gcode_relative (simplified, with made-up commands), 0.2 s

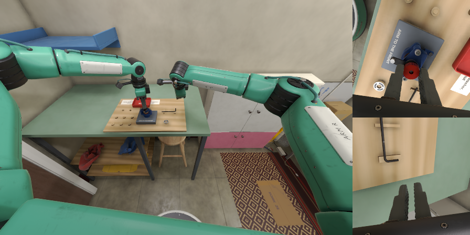R 719 61 148, 50 6 -87, 82 28 49, 10. L 644 249 123, 0 0 -100, 94 35 0, 24. Camera 138 11 536, 71 8 -70, 11 -99 0

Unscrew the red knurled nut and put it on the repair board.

T1 G91 G1 X0.0 Y-0.1 Z0.0
T2 G91 G1 X-0.5 Y0.0 Z5.7 A0.0 B0.0 C0.0 S0.0
